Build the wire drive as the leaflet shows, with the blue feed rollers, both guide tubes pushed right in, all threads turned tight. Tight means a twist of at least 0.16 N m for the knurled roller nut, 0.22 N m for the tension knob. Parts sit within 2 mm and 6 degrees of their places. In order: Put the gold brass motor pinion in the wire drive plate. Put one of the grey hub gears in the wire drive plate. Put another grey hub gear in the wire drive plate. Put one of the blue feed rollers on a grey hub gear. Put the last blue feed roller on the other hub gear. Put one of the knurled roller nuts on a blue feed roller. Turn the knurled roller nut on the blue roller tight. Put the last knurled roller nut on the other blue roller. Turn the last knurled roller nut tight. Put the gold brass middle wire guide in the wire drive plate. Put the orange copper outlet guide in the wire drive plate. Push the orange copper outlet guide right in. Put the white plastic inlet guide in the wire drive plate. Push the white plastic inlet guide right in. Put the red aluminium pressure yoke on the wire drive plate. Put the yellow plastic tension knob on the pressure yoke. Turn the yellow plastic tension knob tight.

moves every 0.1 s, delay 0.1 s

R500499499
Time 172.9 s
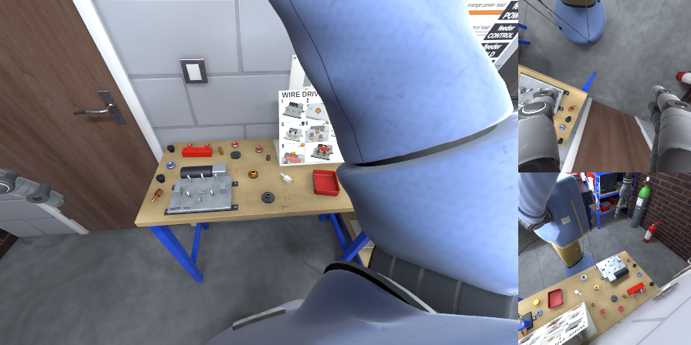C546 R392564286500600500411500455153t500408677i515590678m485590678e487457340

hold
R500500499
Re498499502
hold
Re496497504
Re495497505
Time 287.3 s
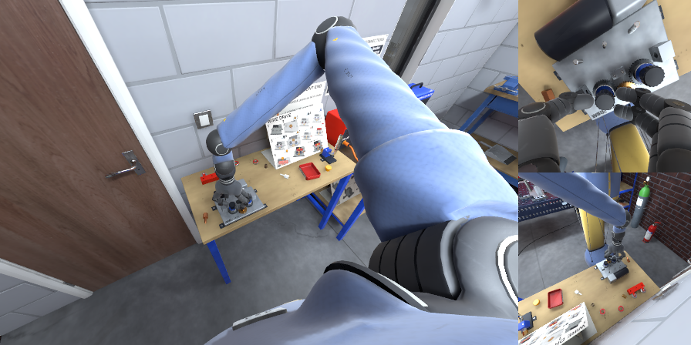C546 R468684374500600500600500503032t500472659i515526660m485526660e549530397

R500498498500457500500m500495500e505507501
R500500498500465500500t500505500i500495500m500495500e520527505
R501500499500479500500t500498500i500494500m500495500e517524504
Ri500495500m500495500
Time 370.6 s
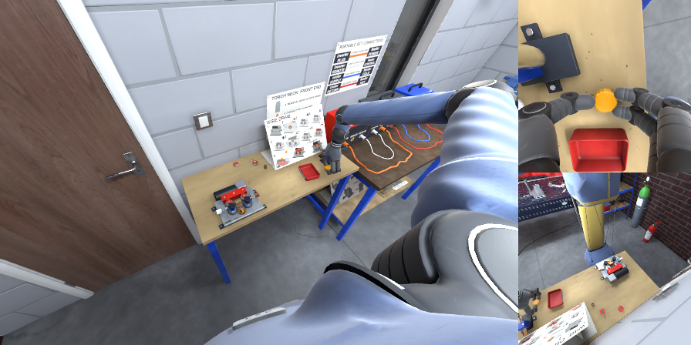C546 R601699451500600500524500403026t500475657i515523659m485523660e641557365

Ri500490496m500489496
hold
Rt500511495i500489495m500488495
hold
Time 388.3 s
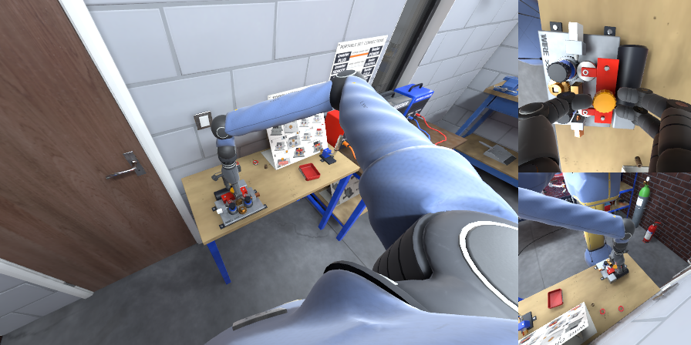C546 R467683394500600500451500587037t500470658i515529660m485529660e569561397

hold
R500498499500486500500
R500498499500470500500e497491501
R500498499500460500500
R499498499500455500500
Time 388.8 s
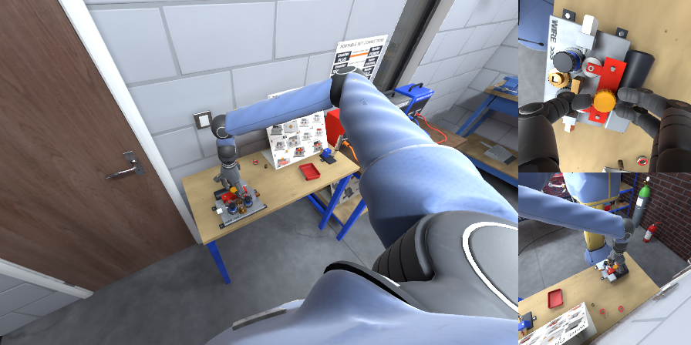C546 R467682394500600500423500564037t500469658i515529660m485529660e568557398

R499498499500452500500
R500499498500451500500e495490501
R500499498500452500500
R499498499500452500500e496488501
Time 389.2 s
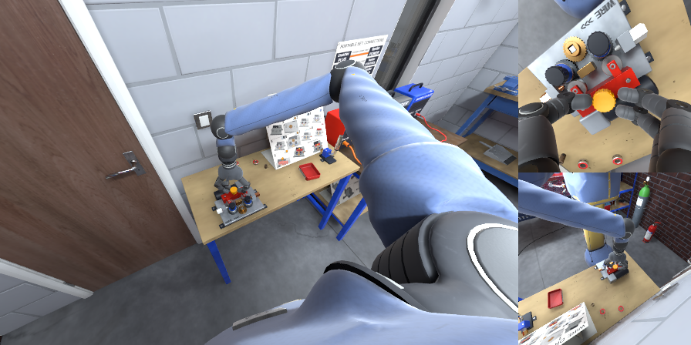C546 R467683394500600500400500498037t500469658i515529660m485529660e566554398

R500499499500452500500
R499498500500451500500e494490500
R499499499500450500500
R499498499500450500500e493489500
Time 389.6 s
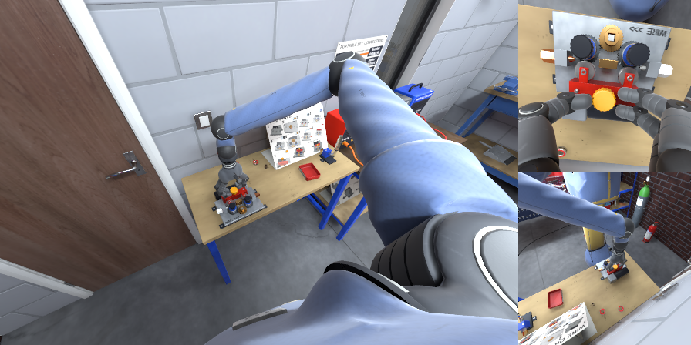C546 R467682395500600500427500431037t500469658i515529660m485529660e564548398

R500497499500450500500
R500498499500450500500e494486500
R500500498500450499500
R499498499500450500500
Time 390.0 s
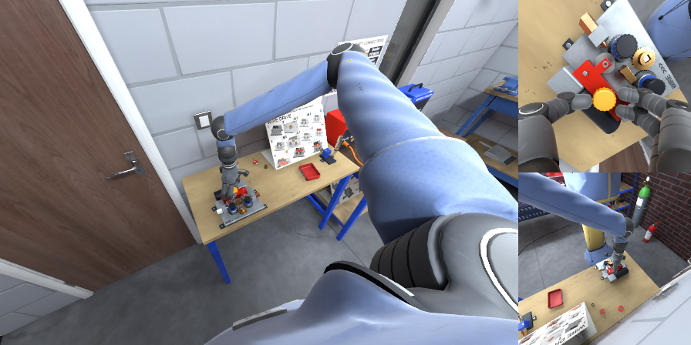C546 R467683395500600500484500401037t500469658i515529660m485529660e562544398

R499498499500450500500e492487499
R500498499500449500500
R499498499500449500500
R499498498500450500500e490486499
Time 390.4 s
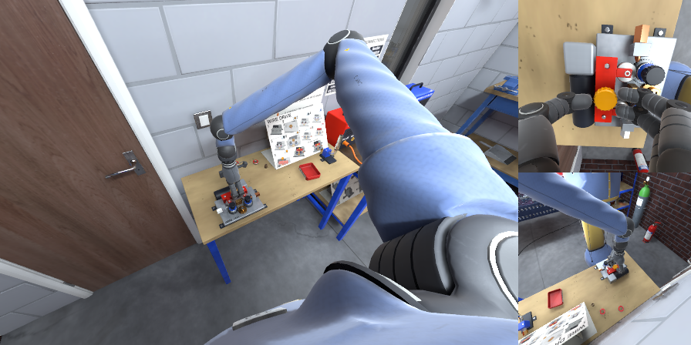C546 R467682395500600500555500417037t500469658i515529660m485529660e558537398

R500499498500450500500
R499498498500450500500
R500499499500450500500e489487498
R500498499500450500500
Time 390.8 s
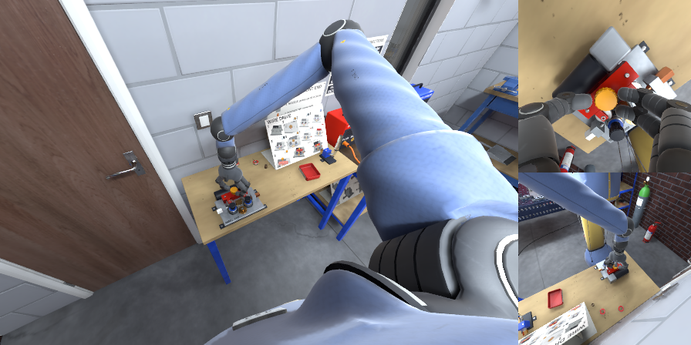C546 R467683395500600501597500477037t500469658i515529660m485529660e554532397

R499498499500450500500
R499498498500450500500
R500499498499449500500e486486497
R500498498500452500500t500505500i500495500m500495500e491493498
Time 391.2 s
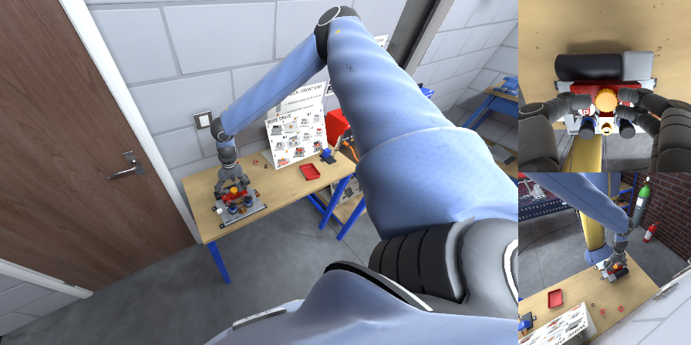C546 R467683394500600500587500549037t500469658i515529660m485529660e550525396

R499498499500459500500e509513503
R500499499500471500500t500505500i500495500m500495500e517524505
R501499500500486500500i500495500m500500499
Rt500498500i500495500
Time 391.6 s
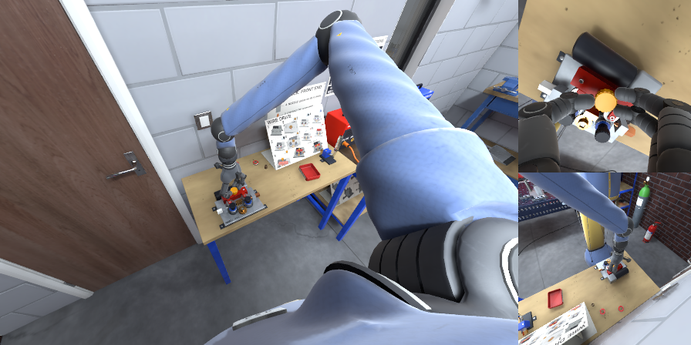C546 R467683395500600500550500587028t500473659i515524660m485525660e551528396

Ri500499500
Rt500504498i500497498m500494498
R500499498500500500500t500511495i500493496m500490497
R500499498500501500500i500492496m500489497
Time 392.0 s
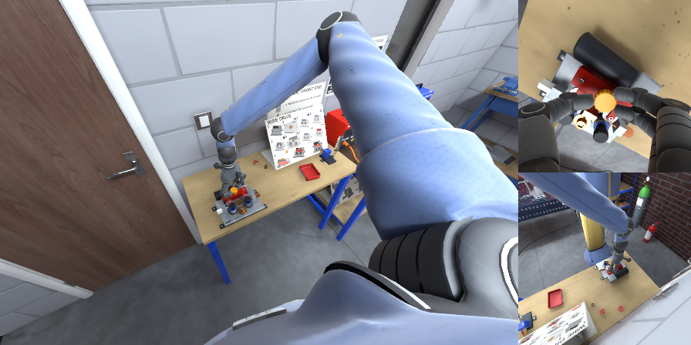C546 R467683395500600500550500587028t500473658i515522660m485525659e552528396

R500499498500513500500t500510495i500491496e508515502
R500499498500527500500t500511495i500490496m500489496
R500499498500539500500t500513494i500489495m500487495
R499499498500547500500t500514493i500488494m500486494
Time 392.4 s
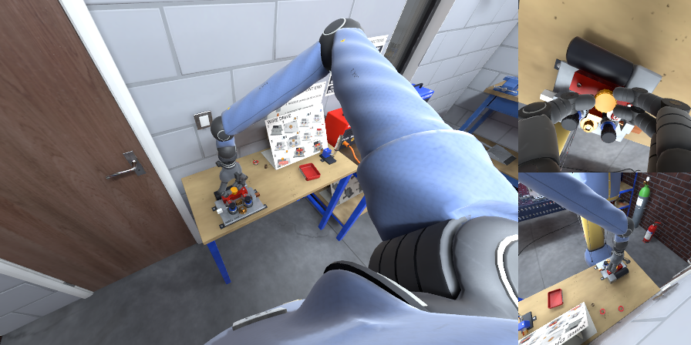C546 R467683395500600500570500571026t500475658i515522660m485524660e554531397

R499499497500551500500
R499499497501551500500e510517502
R499499497501551500500
R499499497500551500500
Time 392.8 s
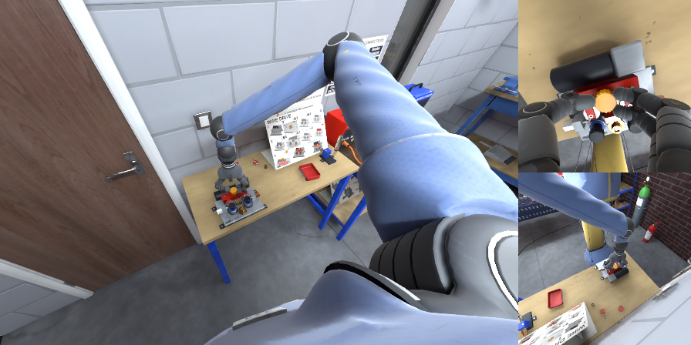C546 R467683395500600501600499506026t500475658i515522660m485525660e558539397

R499499496500551501500e508517500
R498499496501551501500e507516500
R498499496501551500500e506516500
R497499496500551500500e506516501
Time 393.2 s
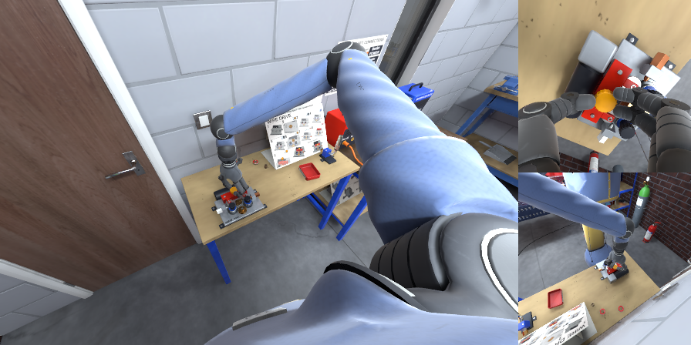C546 R467682395501600500570500429026t500475658i515522660m485524660e562544398

R497499496501551501500e507515500
R497499497501551501500
R496499497501551500500
R496499498501551500500
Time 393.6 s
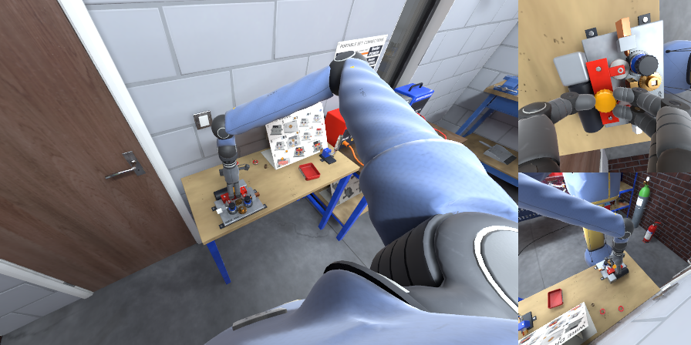C546 R468682395500600500503500400026t500475658i515522660m485524660e565551398

R496499498501550500500e502512500
R496499498501549500500e501511500
R496499499501549500500e501511500
R496499499501549500500
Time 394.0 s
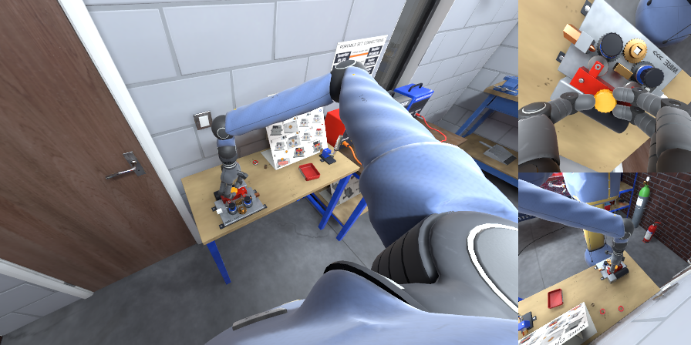C546 R468682395500600500436500423026t500474658i515521659m485524659e567555398

R496499500501549500500
R496499500501549500500
R496499500501549499500e501512499
R497499500500549499500e501510499
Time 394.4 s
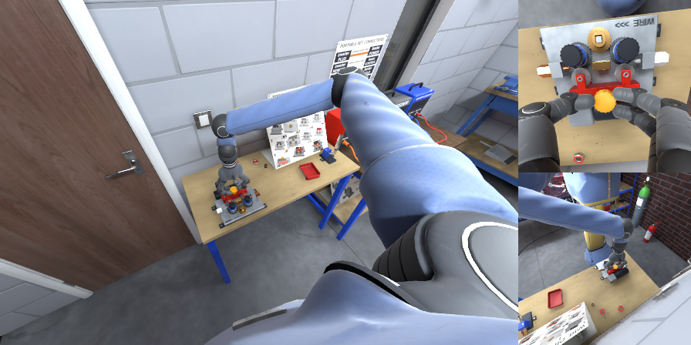C546 R467682394499600500403500475026t500474658i515521659m485524659e569559398

R497499500500549500500
R498499500501549500500e502511499
R498499500501548499500
R498499500500547499500t500510496i500492497m500490496e498504500
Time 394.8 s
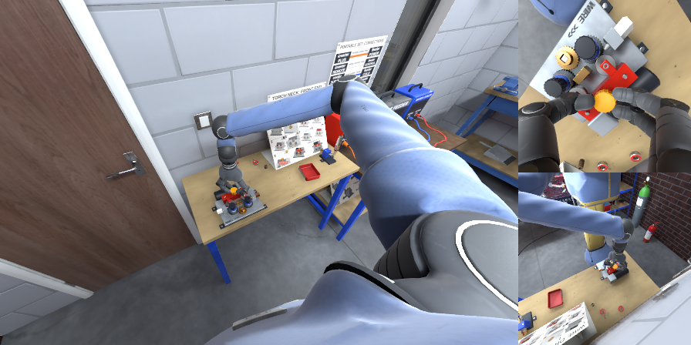C546 R467683394500600501415500552026t500474658i515521659m485524660e570565397

R498499500500543500500t500503499i500498499m500497499e497490501
R499499500500535500500t500499500i500501500m500501500e493477503
R499499500500520500500t500498500i500503500m500502500
Rt500497500i500504500m500504500e498494500
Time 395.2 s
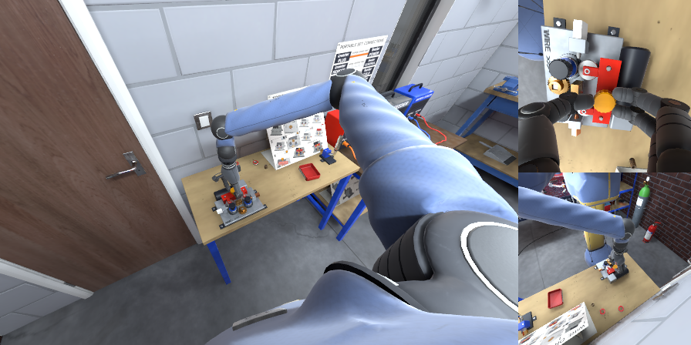C546 R467682395500600500448500586028t500472658i515521659m485524660e568559398

R500498500500501500500t500496500i500504500m500504500
Ri500503500
hold
Rt500501500i500503500
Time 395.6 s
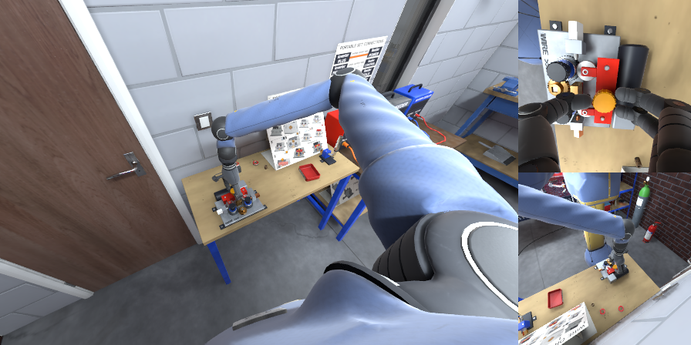C546 R467684395500600500450500587036t500469658i515525660m485528660e568560398

Ri500503500
hold
Rt500500501
Rt500500501
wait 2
R499499498500486500500
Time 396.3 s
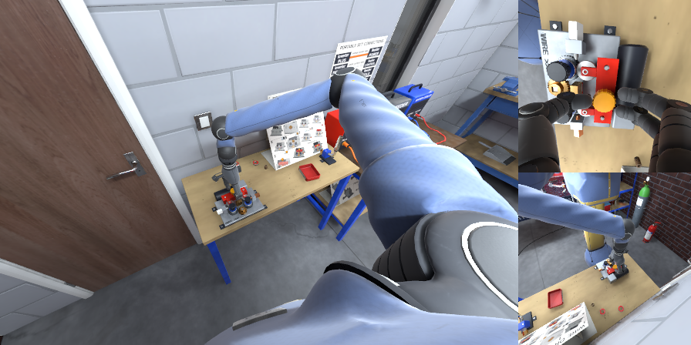C546 R467684395500600500450500587037t500469659i515529660m485528660e568559397

R499499498500471500500
R500498499500460500500e496491501
R500498499500453500500
R500498499500450500500
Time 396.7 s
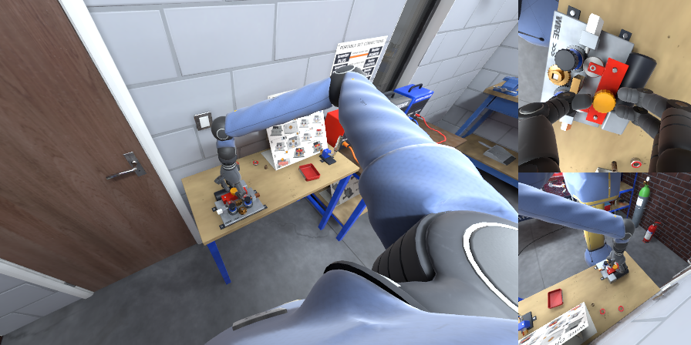C546 R467684394500600500423500563037t500469659i515529660m485528660e567557398

R500498499500450500500
R500498499500450500500e495485501
R499498499500450500500
R499498499500450500500
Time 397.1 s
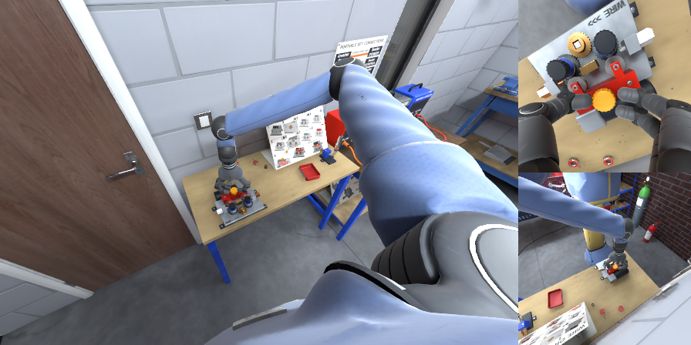C546 R467685395500600500401500485037t500469659i515529660m485528660e564551398

R500500498500450499500e494490500
R499498499500450500500
R499498499500450500500e495487500
R500497500500450500500
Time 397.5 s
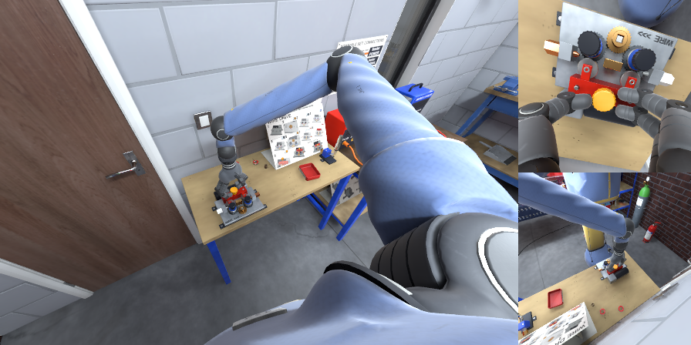C546 R467683395500600500430500428037t500469659i515529660m485528660e562545398

R499499499500450500500
R500500498500450499500e490487499
R499498499500450500500
R499498499500450500500
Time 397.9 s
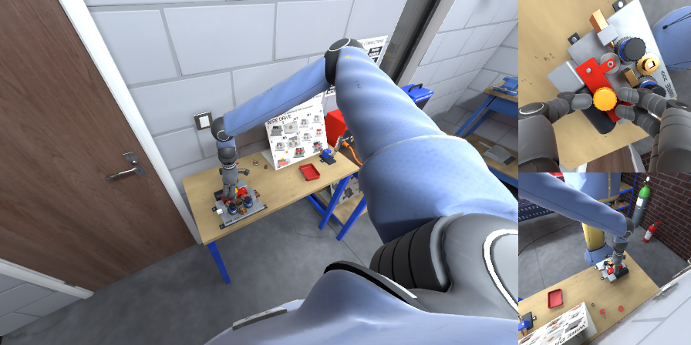C546 R467683395500600500498500400037t500469659i515529660m485528660e559540398

R499497499500450500500e490486499
R500498498500450500500
R499498498500450500500
R500499498500450500500e488486498
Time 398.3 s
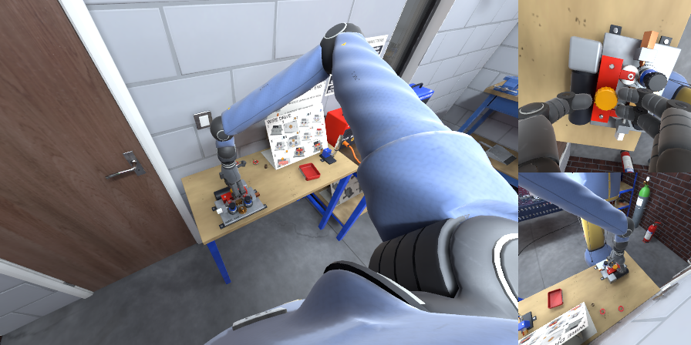C546 R467683395500600500573500431037t500469659i515529660m485528660e554532397

R500499499500450500500
R499498499500450500500
R500499498500450500500
R500498498500451500500e486486497
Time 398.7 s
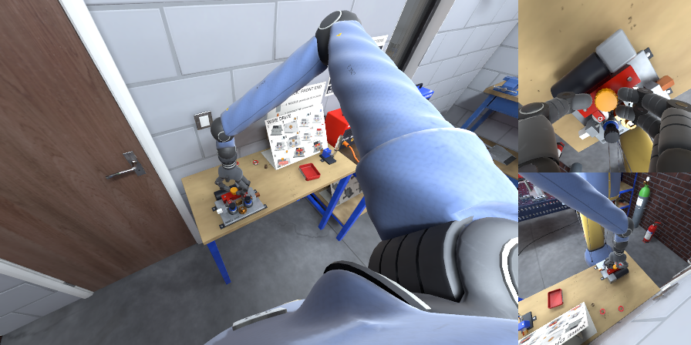C546 R467683395500600501599500490037t500469659i515529660m485528660e551527396

R500498499500450500500
R499498499500450500500
R499499498500450499500e484487496
R500498498500450499500
